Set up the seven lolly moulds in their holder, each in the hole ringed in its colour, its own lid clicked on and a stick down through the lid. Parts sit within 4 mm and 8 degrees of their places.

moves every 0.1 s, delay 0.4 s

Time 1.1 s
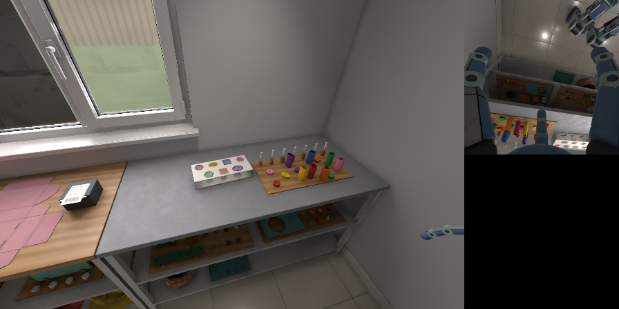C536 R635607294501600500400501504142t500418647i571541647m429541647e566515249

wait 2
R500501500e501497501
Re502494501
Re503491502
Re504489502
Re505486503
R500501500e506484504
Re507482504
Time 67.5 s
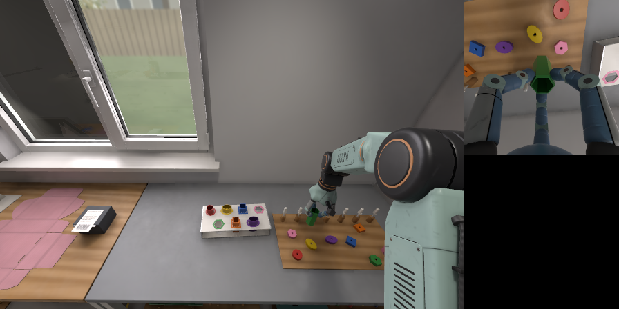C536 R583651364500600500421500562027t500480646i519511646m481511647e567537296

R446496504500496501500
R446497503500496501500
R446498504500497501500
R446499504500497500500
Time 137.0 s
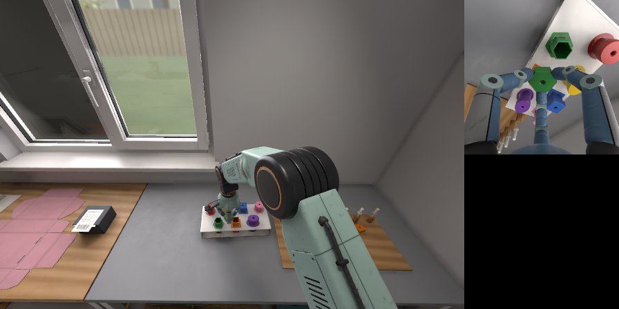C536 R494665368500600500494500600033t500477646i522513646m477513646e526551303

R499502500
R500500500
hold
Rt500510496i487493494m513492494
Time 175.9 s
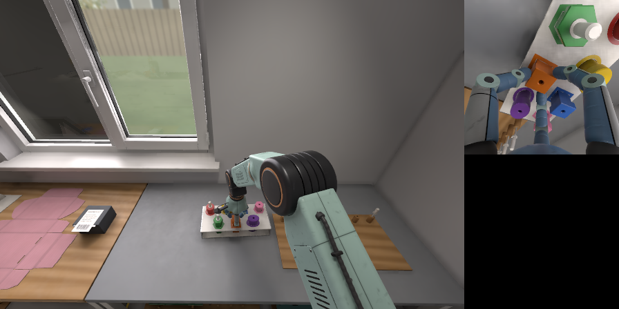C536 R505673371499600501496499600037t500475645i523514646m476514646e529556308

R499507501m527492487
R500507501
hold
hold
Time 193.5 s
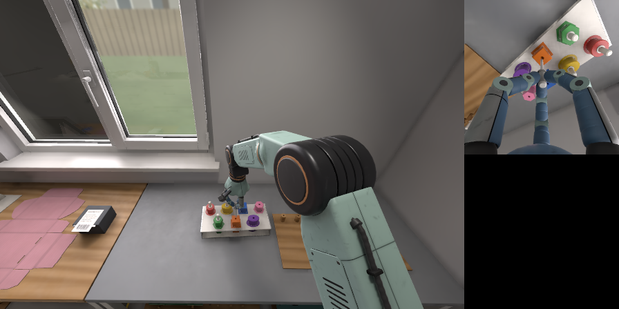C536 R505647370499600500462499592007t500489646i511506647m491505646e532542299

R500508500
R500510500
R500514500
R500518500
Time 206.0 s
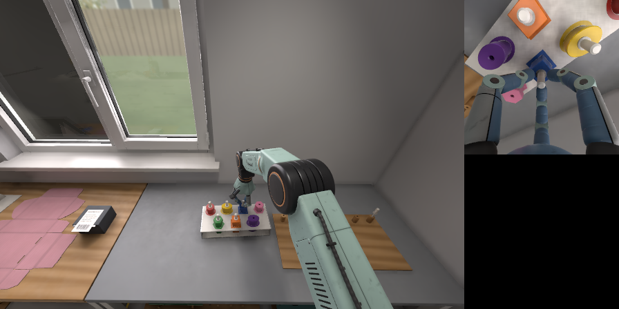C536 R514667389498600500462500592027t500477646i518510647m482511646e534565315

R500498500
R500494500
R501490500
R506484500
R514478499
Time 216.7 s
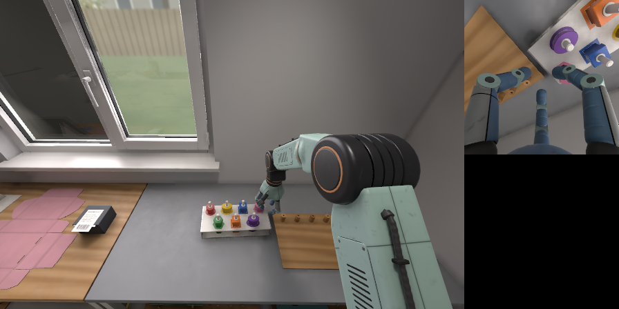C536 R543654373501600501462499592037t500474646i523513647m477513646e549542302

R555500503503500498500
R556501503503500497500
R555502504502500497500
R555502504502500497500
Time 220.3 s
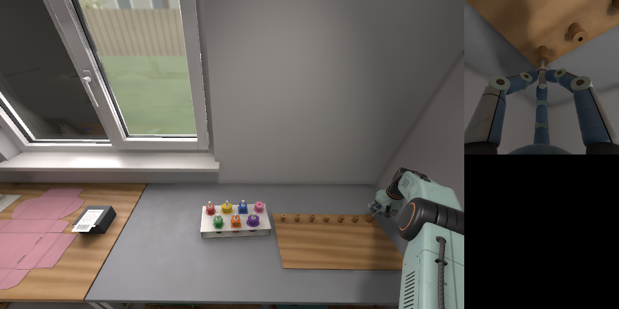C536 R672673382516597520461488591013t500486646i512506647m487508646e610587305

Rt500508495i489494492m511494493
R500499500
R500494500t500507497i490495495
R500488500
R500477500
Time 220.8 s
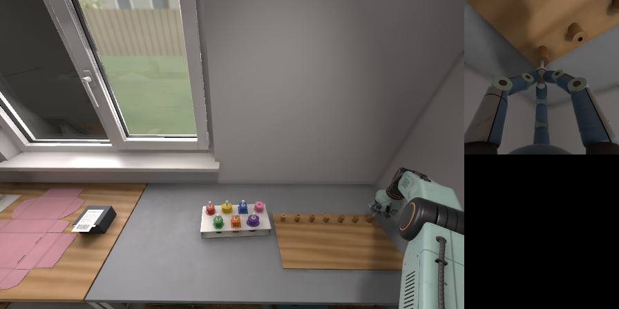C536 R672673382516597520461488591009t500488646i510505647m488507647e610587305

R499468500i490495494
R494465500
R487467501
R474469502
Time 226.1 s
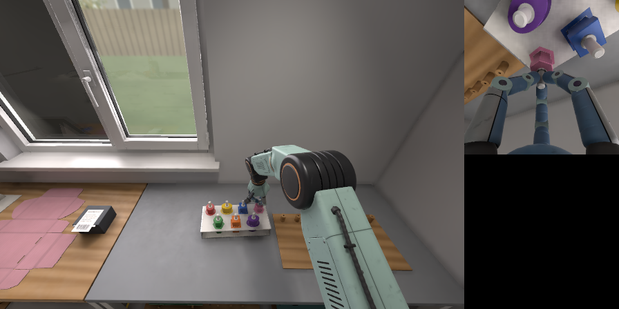C536 R533666390514598512461494592007t500488646i509505646m489507646e539557312

R500500500t500502499i498499499m502499499
Rt500499500i501501500m499501500
Rt500497500i503502500m498502500
Rt500495500i504502500m496502500
Rt500483500i516509500m485508500
Rt500473500i524514500m476513500
Rt500477500i522513500m480511500
hold
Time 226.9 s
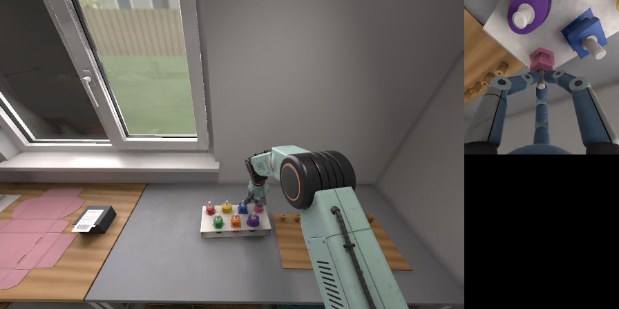C536 R533667390514598512461494592011t500487646i511506646m487508646e539557312

hold
hold
hold
hold
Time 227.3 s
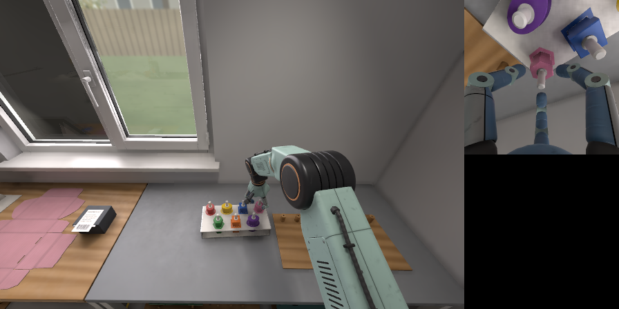C536 R533667390514598512461494592059t500462646i532518647m467519646e539558312

R500498500
R500496500
R500492499
R500487499
R498477497498500502500
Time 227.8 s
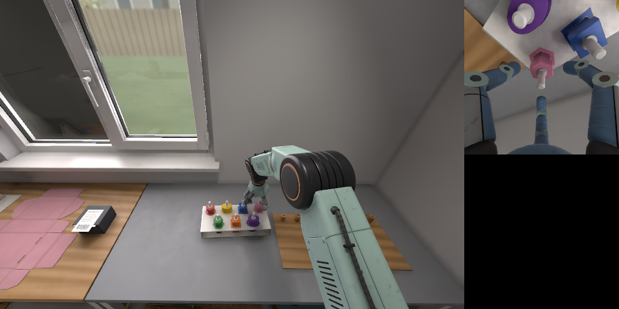C536 R533667390514598512461494592070t500458646i538521647m463521646e539557312

R495467494497500504500
R492459489496500505500
R488455483495500506500
R484456478494500506500
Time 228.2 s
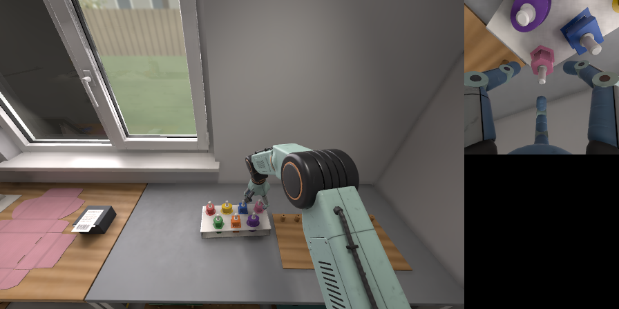C536 R533663390514598512461494592070t500458646i538521647m463521646e539555310

R482462476494500505500
R483473478495500504500
R486484481497500503500
R491495488498500502500
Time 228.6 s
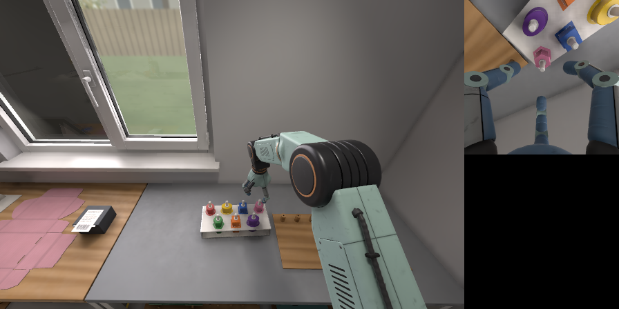C536 R530647385507600507461496592070t500457646i538522647m463521646e541546304

R496503494
R498505498
R499502499
hold
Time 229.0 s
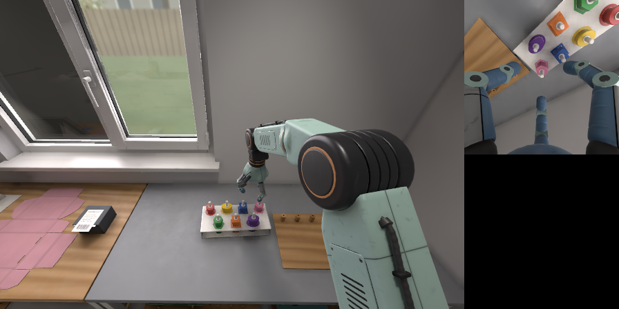C536 R523634375501600501461499592070t500457646i538522647m463521646e540538297

hold
hold
hold
hold
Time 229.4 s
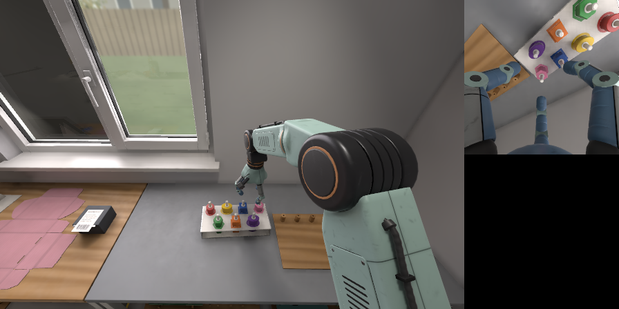C536 R521635374500600500461500592070t500457646i538522647m463521646e540538296

hold
hold
hold
hold
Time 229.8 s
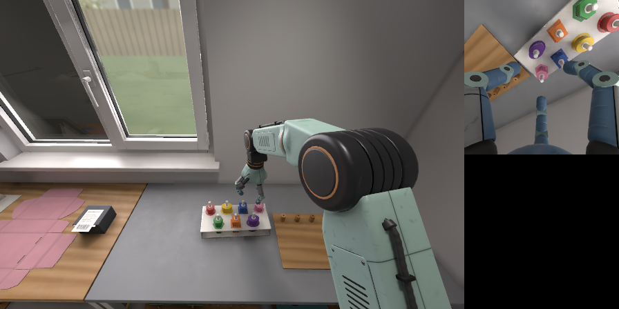C536 R521635374500600500461500592070t500457646i538522647m463521646e540538296

hold
hold
hold
hold
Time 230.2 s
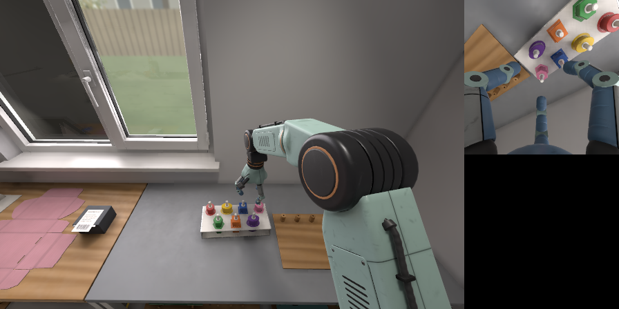C536 R521635374500600500461500592070t500457646i538522647m463521646e540538297

done
